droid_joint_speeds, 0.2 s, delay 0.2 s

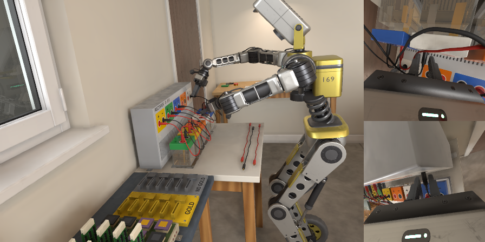R joints 97 48 -103 68 114 -54 -162, 628 -276 213, 42 39 -82, 1 -91 -42, 22. L joints 69 2 -96 85 4 -60 85, 541 -148 141, 82 -38 -42, 42 91 0, 22. Torso joints 371. Base. Camera 144 1418 579, 31 -91 -29, -95 -29 -11

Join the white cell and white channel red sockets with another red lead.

[0.41, 0.46, -0.20, 0.83, -0.42, -0.04, 0.85, 0.80, 0.26, 0.43, -0.08, 0.87, 0.47, -0.34, -0.28, 0.80, 0.003, 0.000, 0.000, 0.00]
